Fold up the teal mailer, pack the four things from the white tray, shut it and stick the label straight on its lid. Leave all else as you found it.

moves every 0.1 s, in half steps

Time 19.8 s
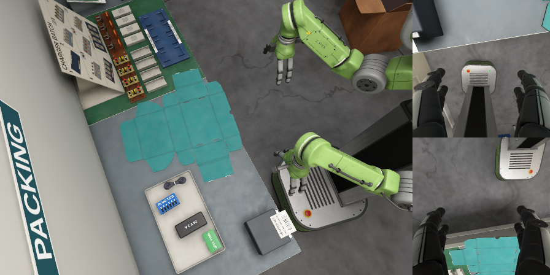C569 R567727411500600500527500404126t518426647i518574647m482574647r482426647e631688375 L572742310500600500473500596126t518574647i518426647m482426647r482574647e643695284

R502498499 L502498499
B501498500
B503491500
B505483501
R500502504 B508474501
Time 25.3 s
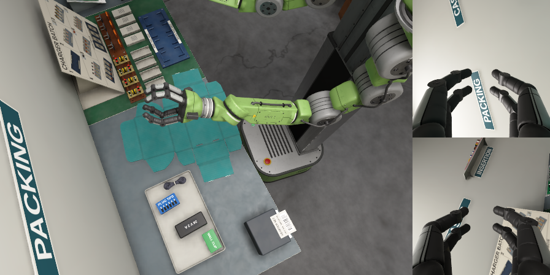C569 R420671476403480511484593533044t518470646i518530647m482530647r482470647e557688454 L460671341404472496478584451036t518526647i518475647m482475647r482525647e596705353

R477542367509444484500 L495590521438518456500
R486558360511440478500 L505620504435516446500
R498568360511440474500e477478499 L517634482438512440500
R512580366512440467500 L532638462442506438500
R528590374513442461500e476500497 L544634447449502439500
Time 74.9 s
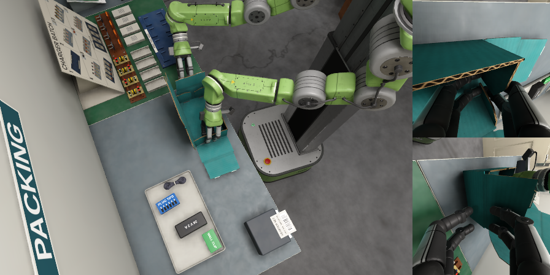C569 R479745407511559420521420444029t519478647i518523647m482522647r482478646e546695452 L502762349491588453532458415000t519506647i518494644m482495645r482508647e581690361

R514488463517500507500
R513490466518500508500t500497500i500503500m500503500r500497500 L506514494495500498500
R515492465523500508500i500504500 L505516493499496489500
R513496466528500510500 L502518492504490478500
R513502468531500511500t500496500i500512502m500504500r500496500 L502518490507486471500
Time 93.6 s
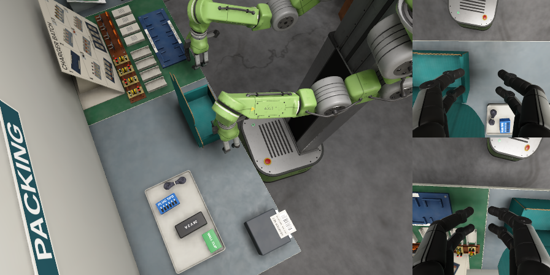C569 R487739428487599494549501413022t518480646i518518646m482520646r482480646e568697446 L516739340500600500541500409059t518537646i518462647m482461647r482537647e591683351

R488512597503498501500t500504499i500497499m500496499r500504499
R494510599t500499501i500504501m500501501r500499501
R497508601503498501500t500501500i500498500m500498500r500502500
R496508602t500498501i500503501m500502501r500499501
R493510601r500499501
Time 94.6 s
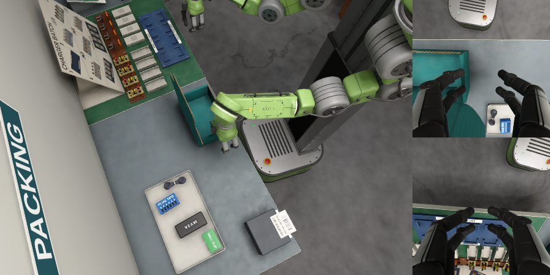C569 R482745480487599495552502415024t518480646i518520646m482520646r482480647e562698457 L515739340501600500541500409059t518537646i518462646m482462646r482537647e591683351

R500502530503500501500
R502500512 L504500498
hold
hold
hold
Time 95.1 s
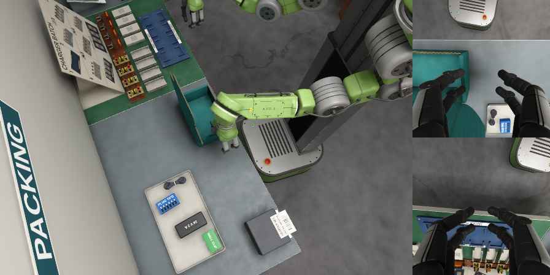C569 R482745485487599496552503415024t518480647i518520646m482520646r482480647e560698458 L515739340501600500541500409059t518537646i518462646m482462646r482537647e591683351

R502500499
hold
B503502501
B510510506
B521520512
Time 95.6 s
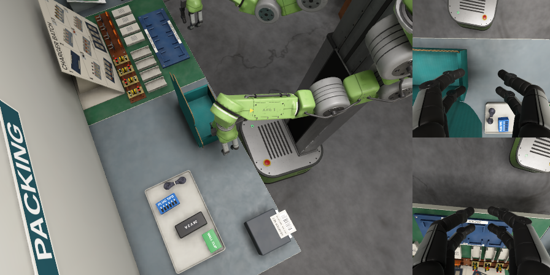C569 R480746481486599495553503415024t518480647i518520646m482520646r482480647e559698455 L515738337500600499542499409059t518537646i518462646m482462646r482537647e590683349

B531530518
B538537521
B540541523
B540541523
B537537522
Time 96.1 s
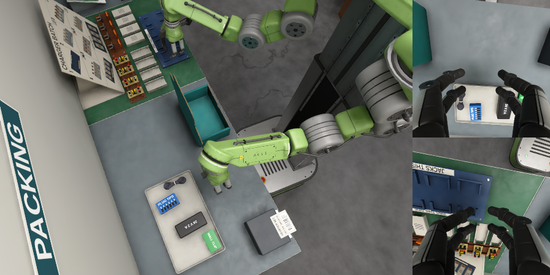C569 R460746442487599495560504420024t518480647i518520646m482520646r482480647e543698426 L506740301501600501549500413059t518538646i518462646m482462646r482537647e582683323

B530529518
B521520512
B510510506
hold
R502500508
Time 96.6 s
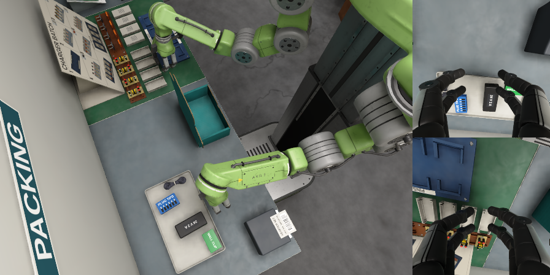C569 R455745428487599494562504422024t518480647i518520646m482520646r482480647e536698411 L506739289500600500552500415059t518538646i518462646m482462646r482537647e580683310

hold
hold
hold
hold
hold
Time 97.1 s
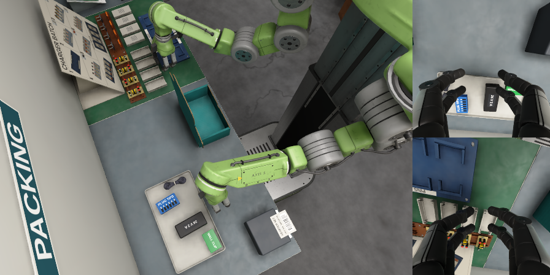C569 R454746428487599494562503422024t518480647i518520646m482520646r482480647e535698412 L505739289501600500552500415059t518538646i518462646m482462646r482537647e579683310

hold
hold
L449506498
L394516489
L369520484
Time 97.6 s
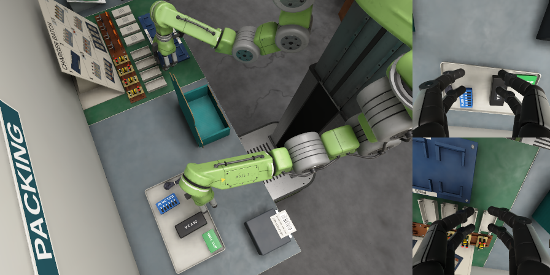C569 R455745429487599494562504422024t518480647i518520646m482520646r482480647e536698412 L491741288501600500552500415059t518538646i518462646m482462646r482537647e568682307

L369520484
L382516488
L405510492498500505500
L435506494
L463502495
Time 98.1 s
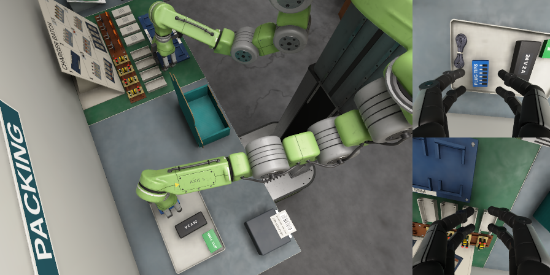C569 R454746429487599494562503422024t518480647i518520646m482520646r482480647e536698412 L465745286501600500552500415059t518538646i518462646m482462646r482537647e541674303

L485500497
hold
L502500499
hold
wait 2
L504498498
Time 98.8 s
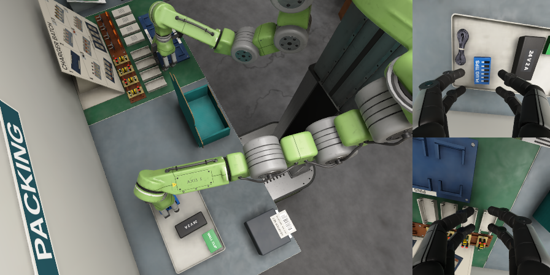C569 R455746429487599494562503422024t518480647i518520646m482520646r482480647e536698412 L463746286500600500552500415059t518538646i518462646m482462646r482537647e539674302

R504496498 L503498496
hold
L504498498
hold
hold
L501526497
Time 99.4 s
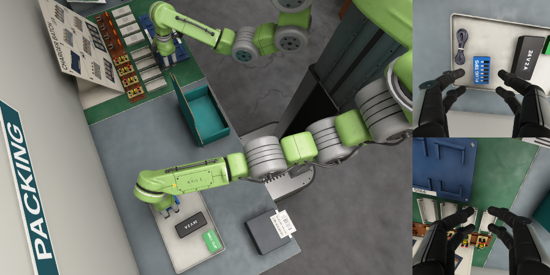C569 R455745429487599494562503422024t518480647i518520646m482520646r482480647e536698412 L464745285500600500552500415059t518538646i518462646m482462646r482537647e539673302

L500554496
L500562496
L498554496
L501546497
L502536499t500498500i500503500m500503500r500497500
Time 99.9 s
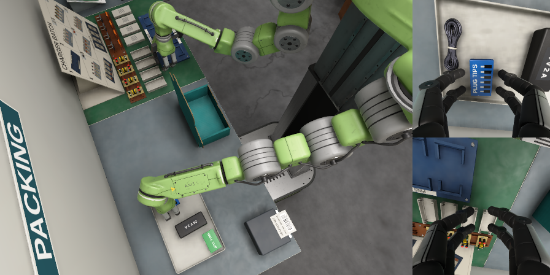C569 R455745429487599494562503422024t518480647i518520646m482520646r482480647e536698412 L463760285500600500552500415059t518538646i518462646m482462646r482537647e536676301

L502518499t500495500i500505500m500505500r500495500
hold
Lt500495500i500505500m500505500r500495500
Lt500495500i500505500m500505500r500495500
Lm500505500r500495500
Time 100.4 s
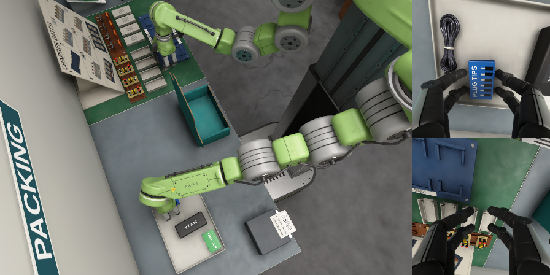C569 R455745429487599494562503422024t518480647i518520646m482520646r482480647e536698412 L462762285499600500552500415049t518531646i518466646m482467646r482535647e535677301

Lt500495500i500505500m500505500r500495500
Lt500495500i500505500m500505500r500495500
Lm500505500r500495500
Lt500501500i500505500m500499500r500495500
L506498499i500500501r500495500
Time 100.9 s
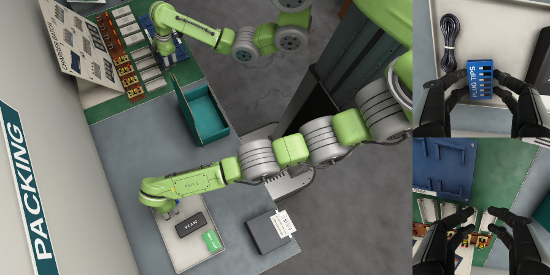C569 R455745429487599494562503422024t518480647i518520646m482520646r482480647e536698412 L462762285499600500552500415043t518527647i518468647m482471647r482531647e535677301

L506478499i500499500m500499500r500495500
L504456500r500495500
L503438501t500496499i500507498m500506499r500495499
L504438500t500492498i500513497m500513497r500490497
L504452500t500489497i500517496m500518495r500485495
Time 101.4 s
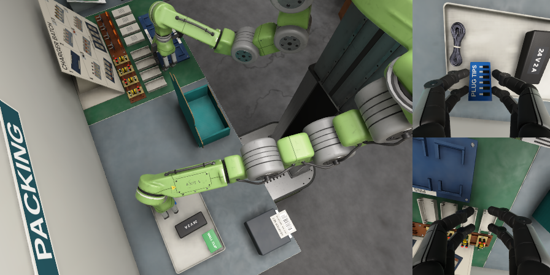C569 R455745429487599494562503422024t518480647i518520646m482520646r482480647e536698412 L463751285499600500552500415035t518525646i518473645m482470647r482527647e538675302

L502470499i500512497
L502488499m500516496r500486496
Lt500499500i500502500
L504498498
hold
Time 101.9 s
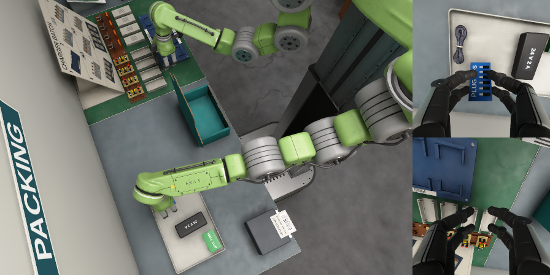C569 R455745429487599494562503422024t518480647i518520646m482520646r482480647e536698412 L462747285500600500552500415016t518517644i518485643m482471646r482527646e538673301

L504498500
hold
hold
hold
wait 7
L543492525500502500500
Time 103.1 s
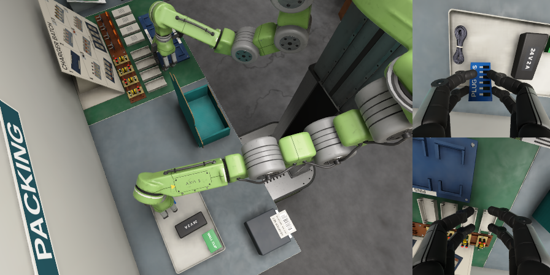C569 R455745429487599494562503422024t518480647i518520646m482520646r482480647e536698412 L463747285500600500552500415016t518517644i518485643m482471646r482527646e538673302

L584486551500504500500e586546533
R504498500 L606484566500506500500
L609482569500506500500
L611486568501506497500
L608486567501506497500
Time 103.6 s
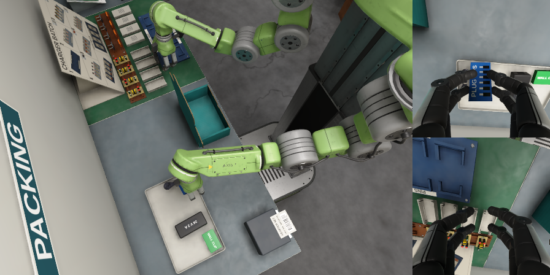C569 R455745429487599494562503422024t518480647i518520646m482520646r482480647e536698412 L488743301499600499548500412016t518517644i518485643m482471646r482527646e566683311

L604486567501506497500
L599486572502506499500e594508520
L585488582502506499500e578510515
L567488596503506496500e554508512
L542490604e521504509
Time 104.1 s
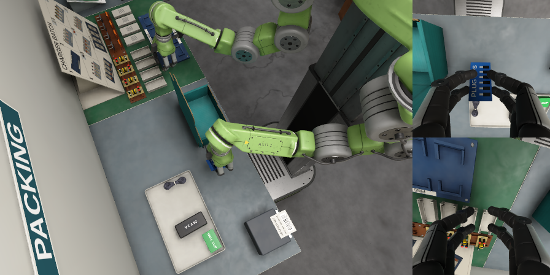C569 R455745429487599494562503422024t518480647i518520646m482520646r482480647e535698412 L512740322499600499543500410016t518517644i518485643m482471646r482527646e589685316

L517494609501504497500
L492496608
L471498606502502499500
L455498603
L449500600m500515496
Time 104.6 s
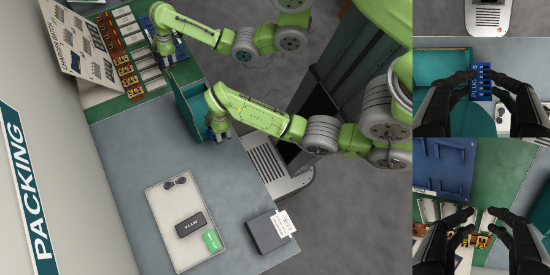C569 R455745429487599494562503422024t518480647i518520646m482520646r482480647e535698412 L508739350500600499541499409016t518517644i518485643m482471646r482527646e580683322

L456518583
L466540559
L480556535
L490566519
L499580507
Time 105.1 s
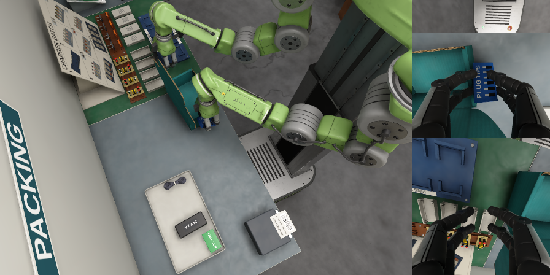C569 R455745429487599494562504422024t518480647i518520646m482520646r482480647e536698412 L500747365498600500541501409015t518517644i518486643m482480640r482538647e569684330

L504594498i500498501m500505504r500475495
L508600494m500498508
L489504501499500498500i500488507
L489504501499500498500
Li500493503m500499505
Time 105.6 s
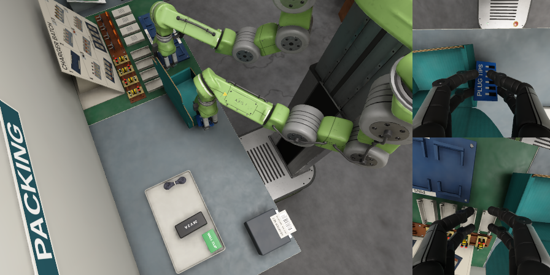C569 R455746429487599494562503422024t518480647i518520646m482520646r482480647e535699412 L497747367494600503540505409015t518517644i518486643m482482641r482537648e569685330

Lm500503502
Lm500504502
Li500499500
L505514497
L505512497
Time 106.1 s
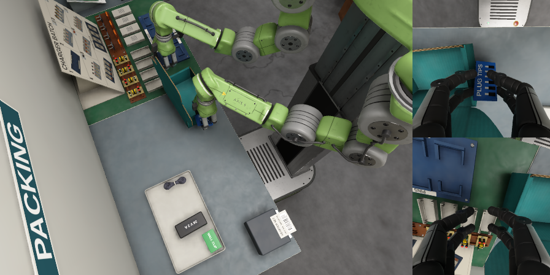C569 R455745429487599494562503422024t518480647i518520646m482520646r482480647e535698412 L497747367494600503541505409017t518517644i518485643m482481641r482536648e569685330

L505510497
L505510497
L505508497
L505506497
L505506497
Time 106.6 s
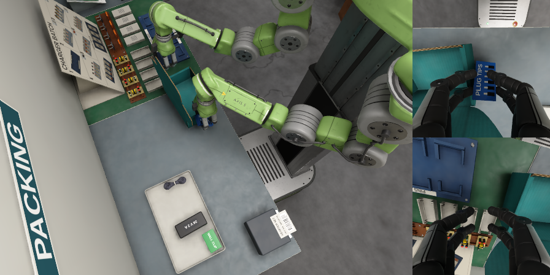C569 R455745429487599494562503422024t518480647i518520646m482520646r482480647e535698412 L497746366494600502541504409017t518517644i518484643m482479643r482534647e569685330

L506504499
L506504499
Lm500508499
hold
hold
hold
L504504500
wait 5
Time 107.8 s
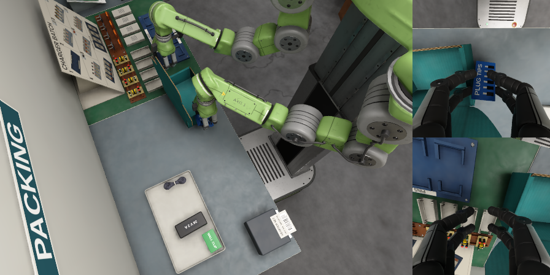C569 R455745429487599494562503422024t518480647i518520646m482520646r482480647e536698412 L497746366495600502541504409017t518517644i518484643m482478644r482533647e569685330

hold
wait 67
R517486489487502484500t500499500i500501500m500501500r500499500 L505486497
R532476479472504469500 L507464496
R538478473470506464500 L508450498
R539490470472510465500 L511446499
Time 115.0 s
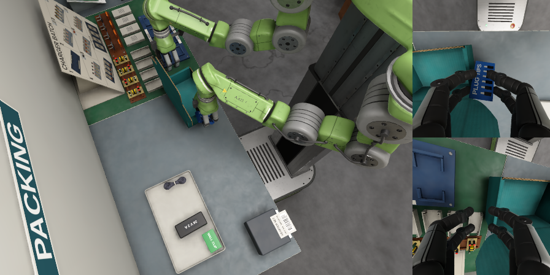C569 R461742424507597477557477421025t518479647i518521646m482521647r482479647e530692414 L498738366495600502541504409017t518517644i518484643m482473646r482529647e570682329

R533508469480512470500 L517444498
R528526472486510478500 L520446499
R521542475492506489500 L514464501
R513548482t500503500i500498500m500497500r500503500
R508532489t500505500i500496500m500495500r500505500
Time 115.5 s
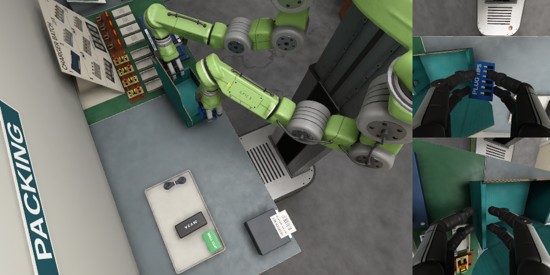C569 R466751417518593467548462421023t518481647i518520646m482520647r482480647e529691415 L501729366496600502541504409017t518517644i518484643m482473646r482529647e572678329

R504510495r500505500
Rt500505500i500496500m500495500r500505500
R504498498t500505500i500496500m500495500r500505500 L504498498
Rt500505500i500496500m500495500r500505500
R504498498t500499500i500496500m500495500r500506500
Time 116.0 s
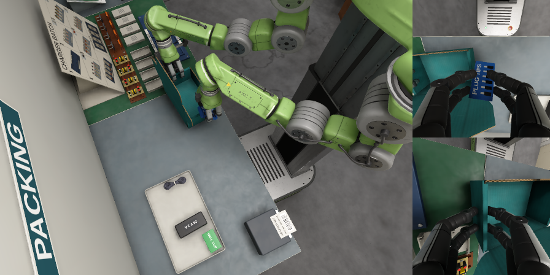C569 R467752417518593467548463421011t518488647i518514646m482513647r482487647e529692414 L501729366496600502541504409017t518517644i518484643m482473646r482529647e572678329

R507498496t500498500i500496501m500499500r500506500
R511498492500502500500i500498500r500501499
R520500482500504500500t500506498i500495497m500493497r500507496
R530500475500506500500t500510497i500490495m500487495r500513494
R539498468500508500500t500512496i500486494m500484493r500517493
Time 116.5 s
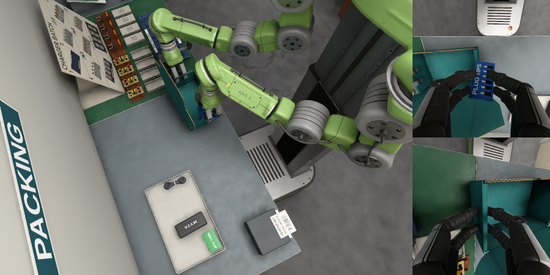C569 R471752413516593467545463419007t518489646i518512646m482512646r482489646e534692412 L501729366496600502541503409017t518517644i518484643m482473646r482529647e571678329

R544496463500508500500m500484493r500516493
R545498460500508500500i500486494
R542498464499508498500
R539500468499506498500
R532500471498506501500
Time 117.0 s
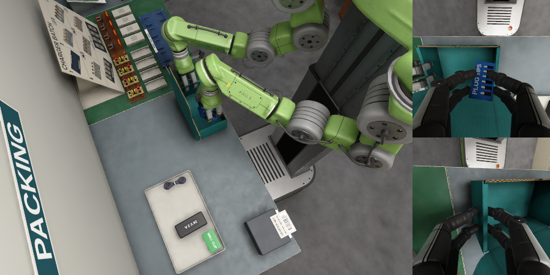C569 R482752403514593466539463416006t518489646i518512646m482512646r482490646e547693408 L501729366496600502541503409017t518517644i518484643m482473646r482529647e571678329

R524498478498504501500
R518498486t500507497i500489495m500488495r500511495
R511498494499502498500t500502499i500496499m500496499r500504499
R504496498t500499500i500501500m500501500r500499500
Rt500499500i500501500m500501500r500499500
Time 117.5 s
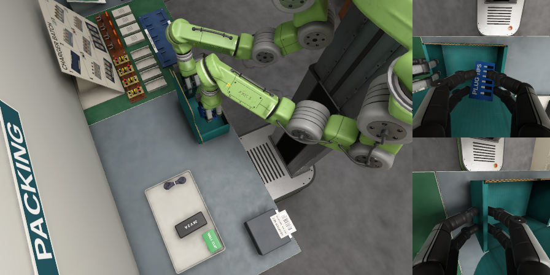C569 R484751400513593465537463415009t518488646i518513647m482513647r482488647e552693407 L501729366496600502541503409017t518517644i518484643m482473646r482529647e571678329

Rt500498500i500502500m500502500r500498500
Rt500498500i500502500r500498500
R503494501t500494500i500505500m500505500r500494500
R499472512501498502500t500493500i500506500m500507500r500492500
R493450524505496504500
